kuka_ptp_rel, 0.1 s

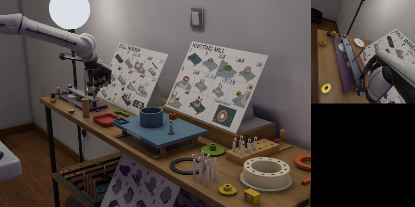R joints 7 4 108 22 56 -85, 603 45 69, 0 -1 -100, 74 67 -1, 4, tips 24 48 154, 26 84 157, 9 62 91, -14 59 82, -31 59 74. Torso joints 289. Base. Camera -294 -1748 638, 54 79 -30, 82 -57 -2

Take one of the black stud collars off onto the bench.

PTP_REL {A1 0.30, A2 -0.38, A3 0.20, A4 0.04, A5 1.11, A6 -0.85}
GRIP(0.0)
